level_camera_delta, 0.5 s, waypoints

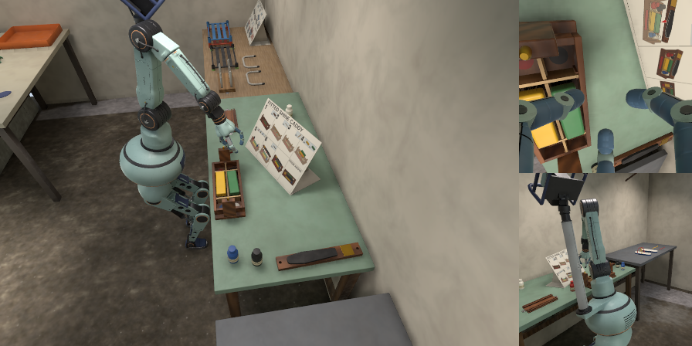R -119 960 1077, 39 91 -12, 83 -41 -37, 48, tips 0 -33 146, 28 16 146, -27 16 146. Base. Camera 1139, 0 73 69, 100 1 0

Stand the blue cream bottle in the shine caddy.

R445492314489532501504t500499501i502501501m497501501 B500500500
